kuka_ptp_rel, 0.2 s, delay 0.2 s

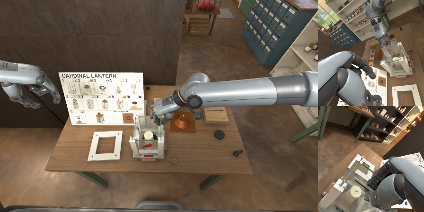R joints 74 61 -90 122 96 -32 -25, 438 -2 1077, -2 6 -100, -3 100 6, 0, tips 17 40 123, 24 53 124, 6 53 124, -14 43 56. L joints 118 132 -123 118 -54 66 119, 386 331 1271, 0 0 -100, -50 86 0, 20, tips 17 -21 123, 26 -72 124, 6 -43 75, -13 -40 67. Torso joints 852. Base. Head 1 53. Camera 125 1 1599, 60 1 -80, 2 -100 0

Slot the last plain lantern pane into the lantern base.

R: PTP_REL {A1 -0.90, A2 -1.15, A3 -1.09, A4 -1.56, A5 -0.61, A6 1.19, A7 -0.83}
L: PTP_REL {A1 0.00, A2 -0.01, A3 0.02, A4 0.04, A5 -0.02, A6 -0.01, A7 0.05}
